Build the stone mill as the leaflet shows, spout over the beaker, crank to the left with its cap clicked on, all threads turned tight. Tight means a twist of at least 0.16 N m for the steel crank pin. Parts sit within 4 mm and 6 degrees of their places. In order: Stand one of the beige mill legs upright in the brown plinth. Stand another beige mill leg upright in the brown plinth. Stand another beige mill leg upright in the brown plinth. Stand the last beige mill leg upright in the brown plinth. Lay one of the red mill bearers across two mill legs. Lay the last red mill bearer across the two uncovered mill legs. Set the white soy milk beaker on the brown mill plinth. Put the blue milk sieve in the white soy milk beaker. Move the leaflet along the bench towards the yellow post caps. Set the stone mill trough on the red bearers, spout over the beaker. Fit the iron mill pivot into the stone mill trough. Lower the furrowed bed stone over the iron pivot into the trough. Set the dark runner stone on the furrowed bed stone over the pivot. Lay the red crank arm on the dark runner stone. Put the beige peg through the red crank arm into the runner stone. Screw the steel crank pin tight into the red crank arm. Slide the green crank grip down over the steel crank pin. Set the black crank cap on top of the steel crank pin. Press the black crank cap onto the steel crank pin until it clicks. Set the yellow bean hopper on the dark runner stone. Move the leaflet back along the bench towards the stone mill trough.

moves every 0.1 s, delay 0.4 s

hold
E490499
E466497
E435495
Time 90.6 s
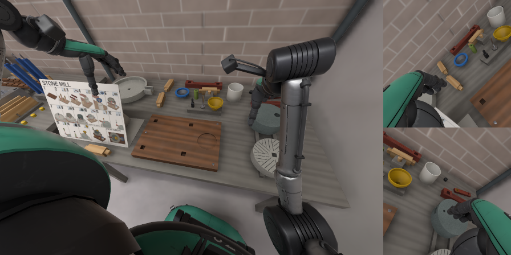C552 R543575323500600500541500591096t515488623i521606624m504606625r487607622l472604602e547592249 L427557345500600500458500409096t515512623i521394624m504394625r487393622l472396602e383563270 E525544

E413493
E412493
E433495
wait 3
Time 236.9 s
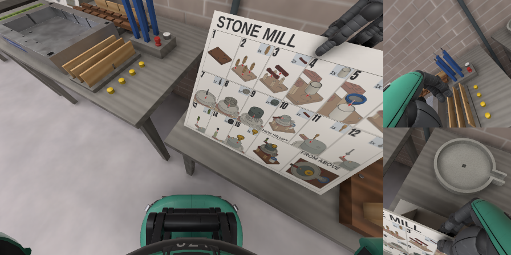C562 R557536306445581477543550575000t515538625i524553626m506554626r490540566l479539560e623525242 L404506303511597523459526413050t515486624i524421626m506421626r490460566l479461559e370534227 E500542

R483471470512500493500r500500497
R479470471513497493500r500500497
R477476482510491495500r500500497l500500498
R476486495505485498500e493491517
R477494504501482500500t502519493m500492496r500501497l500500498
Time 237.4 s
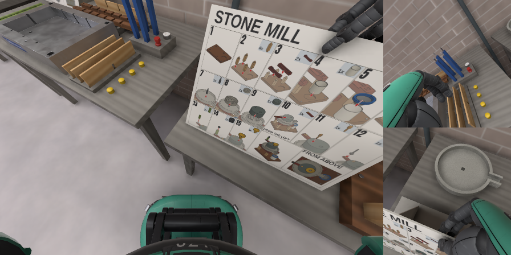C562 R554531301449585484545542578000t515540624i524553625m506554625r490540562l479540556e623524241 L404506303511597523459526413050t515486624i524421626m506421626r490460566l479461559e370534227 E500542

R478498508500480500500
R480500508500480500500
R480499508500480501500r499501499l500501499
R481499507500480501500
R480499507500480500500
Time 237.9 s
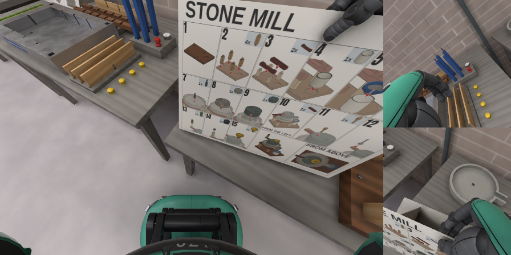C562 R543524296457589485530530591000t515540624i524553625m505553625r490541558l479540553e621520247 L404507303511597523459526413050t515486624i524421626m506421626r490460566l479461559e370534227 E500542

R480499507501480500500m500491495r500501499l500501499
R480499507500480501500
R480499506500481501500
R480499506500481500500
R480499507501480500500e484498519
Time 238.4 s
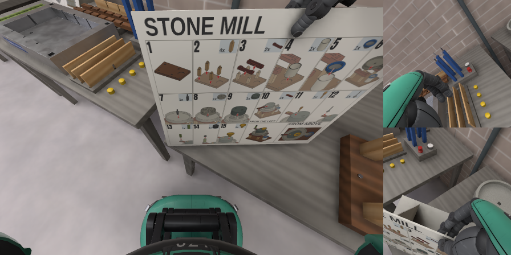C562 R533524300465589470496530595000t515540624i524553625m506553625r490542557l478541552e616520258 L404507303511597523459526413050t515486624i524421626m506421626r490460566l479461559e370534227 E500542

R480499507500480500500
R480499506500481500500
R479498506500481500500
R479499506500480500500
R479499506500480501500t503518492i497491496r500501499
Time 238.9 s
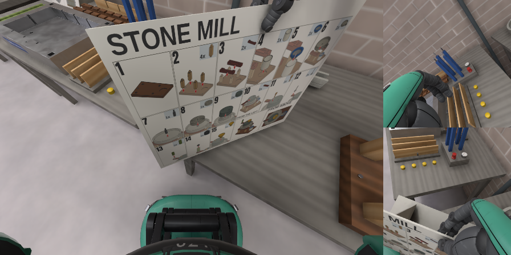C562 R523524303477589460463530588000t515540624i524553625m507553625r490542556l478542551e608521268 L404506303511597523459526413050t515486624i524421626m506421626r490460566l479461559e370534227 E500542

R480499506500480501500
R480499506500481500500
R481499505500482500500
R483499504501484500500
R486499504501487500500
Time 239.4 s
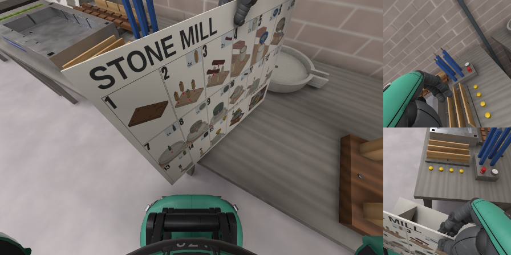C562 R513524306492588454435531570000t515540624i524552625m507553625r490543556l478542551e597521278 L404506303511597523459526413050t515486624i524421626m506421626r490460566l479461559e370534227 E500542

R491499503500491500500
R496499501
hold
hold
hold
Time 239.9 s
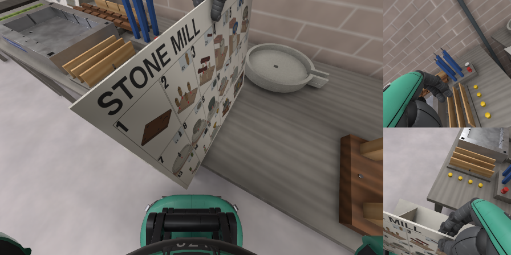C562 R505524309506588454419531549000t515540624i524553625m506553625r490543556l478542551e585520285 L404506303511597523459526413050t515486624i524421626m506421626r490460566l479461559e370534227 E500542

R499510500
R496520501499499499500e502507500
R489522506498499495500
R482516511496500492500
R476513513495500490500
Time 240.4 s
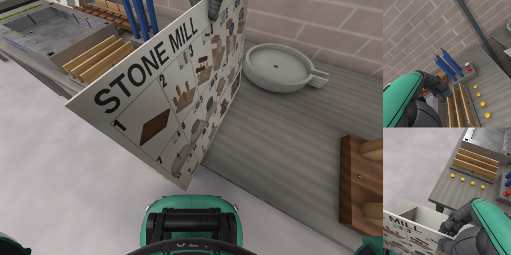C562 R505524309506588454418531547000t515540624i524553625m506553625r490543555l478542551e584520286 L404506303511597523459526413050t515486624i524421626m506421626r490460566l479461559e370534227 E500542

R476514513494500490500
R479513512495500491500
R484511509496500492500
R491507505
hold
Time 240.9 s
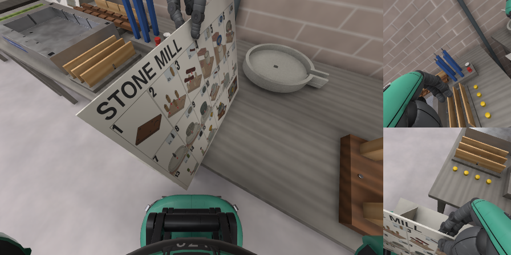C562 R497532313516584449421542545000t515540624i524553625m506553625r490543555l478542551e576520289 L404506303511597523459526413050t515486624i524421626m506421626r490460566l479461559e370534227 E500542

R500500500500501500500
hold
hold
Rt502509497i499495498m499496498
Rt499500500i500499500m500499500
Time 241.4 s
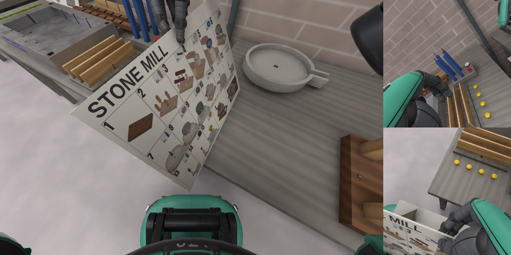C562 R492536316523580445425551542000t515540624i524553625m506553625r490543555l478542551e565519292 L404506303511597523459526413050t515486624i524421626m506421626r490460566l479461559e370534227 E500542

Rt500499500i500501500m500501500
Rt500499500i500502500m500502500
R500499500t500498500i500502500m500502500
R499497500t500497500i500503500m500503500
R495489502t500491500i500509500m500509500r500498504l500499503e493486499
R491479505501500500500t500486500i500514500m500514500r500499503e489475496
R490466511503499502500t500487500i500514500m500514500r500498507l501498506e484464493
R492457516505498504500t500491500r500499504l500499503e479466492
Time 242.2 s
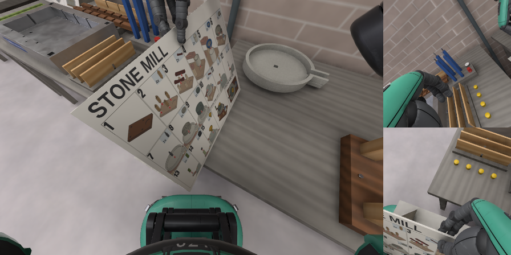C562 R492536316523580444425551543003t515538624i524555626m506556625r490543555l478542551e565519292 L404506303511597523459526413050t515486624i524421626m506421626r490460566l479461559e370534227 E500542

R500453522507496507500l500500503e481471492
R508456526509495510500r500500502l500500502
R515464530511496511500r500500502
R518475532512497511500r500500502
R522485535512498510500r500500502l500500501
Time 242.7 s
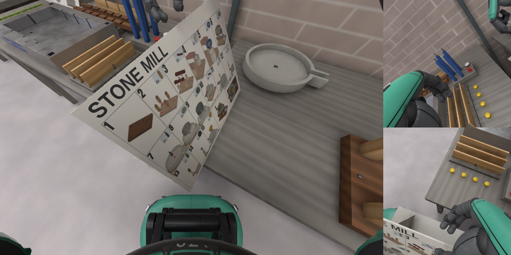C562 R488524321522582447424548544033t515523624i524571625m506571625r490541562l478540556e558506290 L404506303511597523459526413050t515486624i524421626m506421626r490460566l479461559e370534227 E500542

R526493537512499509500r500500502
R532504538512501508500
R536514538512503507500l501499501
R538523535511504505500
R538528531510504503500
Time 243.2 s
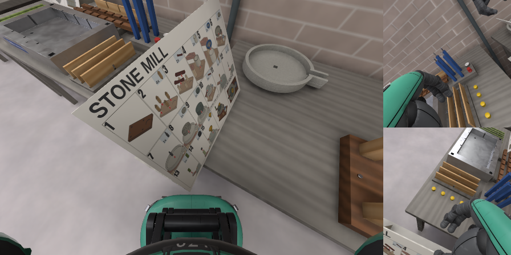C562 R495509337509593464414526545035t515522624i524572625m506572625r490541564l478540558e555500287 L404507303511597523459526413050t515486624i524421626m506421626r490460566l479461559e370534227 E500542

R537533526509504502500
R536535523508505501500
R536538520506505500500
R536540518505505499500e529522494
R535543515505505499500e530522492
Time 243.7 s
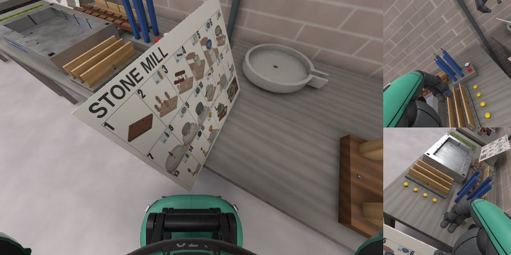C562 R512516355498598482414507551035t515522624i524572625m506572625r490541566l479539559e568507288 L404507303511597523459526413050t515486624i524421626m506421626r490460566l479461559e370534227 E500542

R534544513504505498500
R532545510503504498500
R531546508503504497500
R529545506503504497500
R527542506502504498500
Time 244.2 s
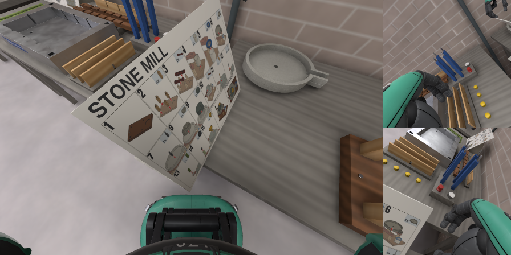C562 R528534365497600492418502558035t515522624i524572625m506572625r490541566l479539559e583519286 L404506303511597523459526413050t515486624i524421626m506421626r490460566l479461559e370534227 E500542

R523536505502503498500e512513492
R518528504501503499500e509508493
R510515501
R503506500
hold
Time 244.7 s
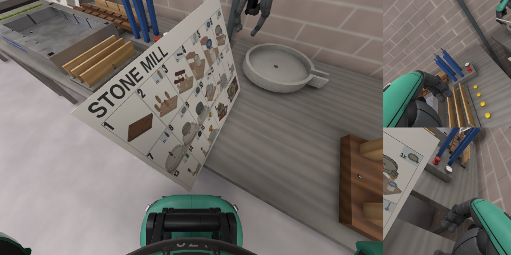C562 R545559370501600498423502564035t515522624i524572625m506572625r490541566l479539559e593530281 L404506303511597523459526413050t515486624i524421626m506421626r490460566l479461559e370534227 E500542

hold
hold
hold
Re503489499
Re504481498
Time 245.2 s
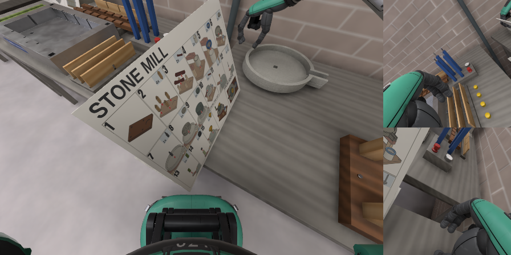C562 R550567371501600499425502566035t515522624i524572625m506572625r490541566l479539559e596533280 L404507303511597523459526413050t515486624i524421626m506421626r490460566l479461559e370534227 E500542

Re503479498
R499498500e501481498
Re500481498
Re499480498
R499499500501500500500e499481498
Re499487499
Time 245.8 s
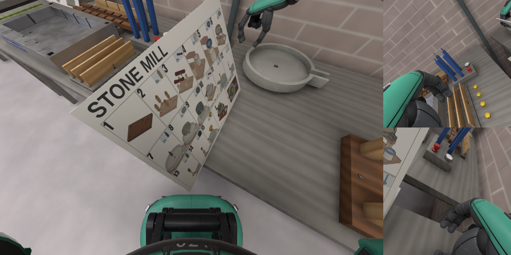C562 R550567371501600499425502566035t515522624i524572625m506572625r490541566l479539559e597527279 L404506303511597523459526413050t515486624i524421626m506421626r490460566l479461559e370534227 E500542

hold
hold
hold
hold
hold
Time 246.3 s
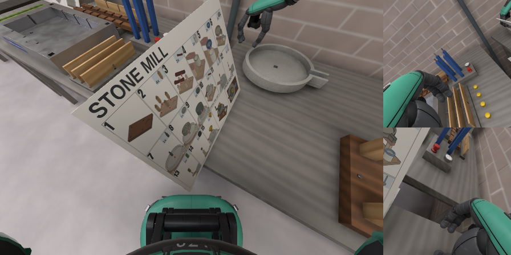C562 R550567371502600500425501566035t515522624i524572625m506572625r490541566l479539559e596518278 L404507303511597523459526413050t515486624i524421626m506421626r490460566l479461559e370534227 E500542

B499498495
B497493480
B493487461
B490481445
B489478437
B489477436
